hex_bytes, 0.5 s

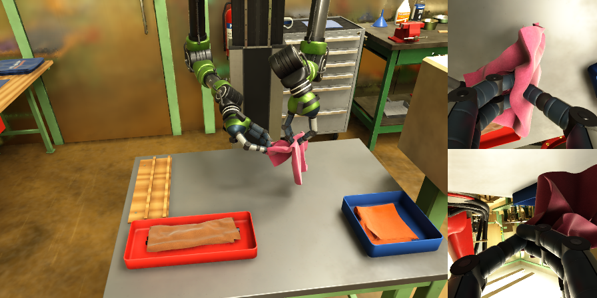R 103 550 850, 68 38 -63, 68 0 74, 0, tips 0 -4 142, 12 2 143, -12 9 145. L 201 526 854, -9 99 -6, 87 5 -49, 1, tips 0 8 142, 12 -11 146, -12 -8 145. Base. Camera 1560, -2 54 84, 100 4 0

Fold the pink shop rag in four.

85D8179356958E9740FFF8008008008008008008008008008978999157FF7C4679FFF800800800800800800800800800800800800
